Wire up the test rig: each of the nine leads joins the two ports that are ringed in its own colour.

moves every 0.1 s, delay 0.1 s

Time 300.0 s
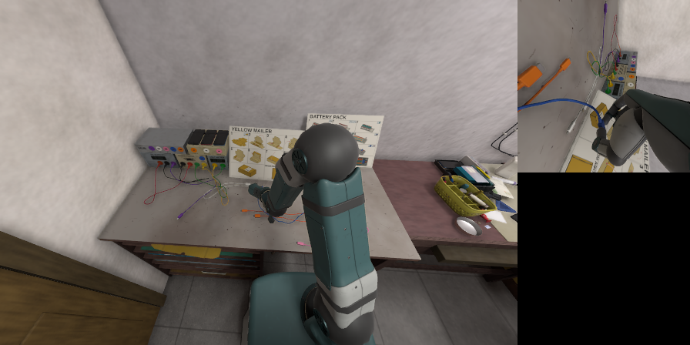C548 R504668376529563572408496540002t517534606i518557608m507545563e527549302

R437498504500488500500
R437499504500488500500
R438499506501489500500
R439499509501490500500
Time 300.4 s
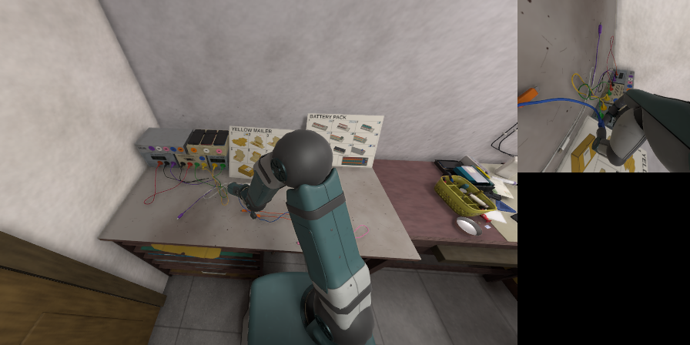C548 R476667378515563576402497522002t517534606i518557608m507545563e518552301

R440499513501492500500
R441499516500493500500
R442499520500494500500
R444500524500495500500
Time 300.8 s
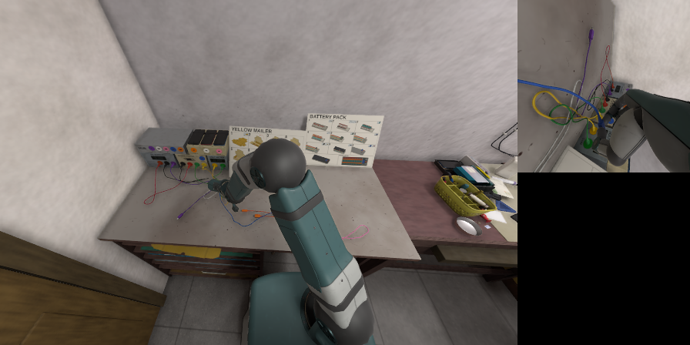C548 R452667384507562578401498511002t517534606i518557608m507545563e509558303

R448500531501496500500
R453501537
R458502543
R463503547
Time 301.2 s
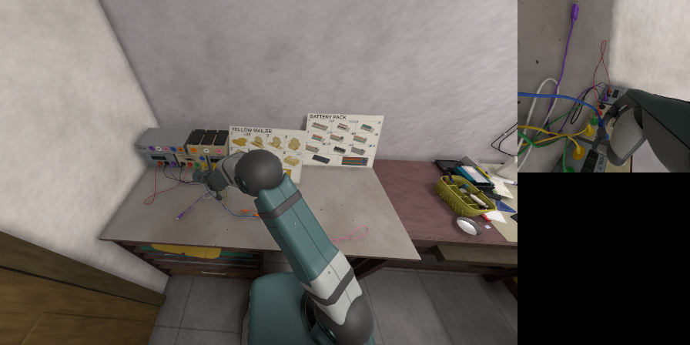C548 R434667396504562579400498506002t517534606i518557608m507545563e501568309

R469505550500501501500
R476507550500502501500
R486508540501502501500
R495506527501502500500
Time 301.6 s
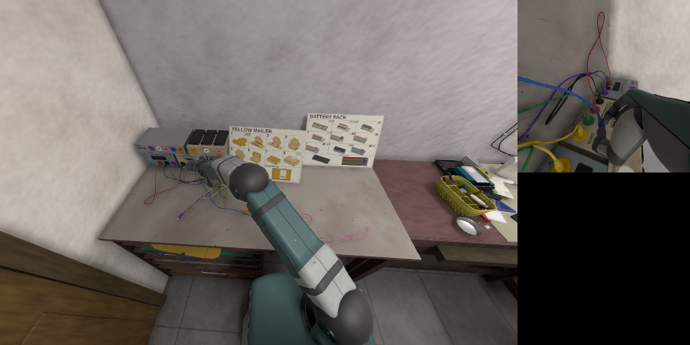C548 R420669418505562578400498508002t517534606i518557608m507545563e495586317

R500503513
R501501505
hold
hold
